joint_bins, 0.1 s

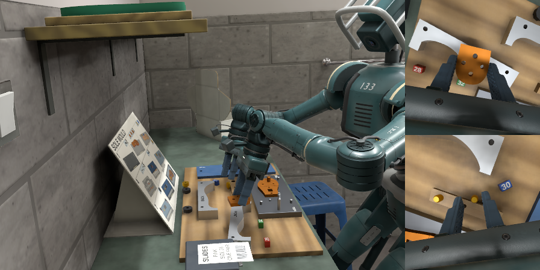R joints 53 29 -53 104 -127 94 25, 503 -101 68, 28 17 -94, 51 -86 0, 29. L joints 78 42 -79 110 -115 90 73, 493 167 106, 33 4 -94, 12 -99 0, 48. Torso joints 344. Base. Camera 600 1147 547, -1 -97 -26, -100 3 -5

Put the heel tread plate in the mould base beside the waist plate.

128 128 128 128 128 128 128 68 131 130 127 135 135 121 103 98 127 128 128 128
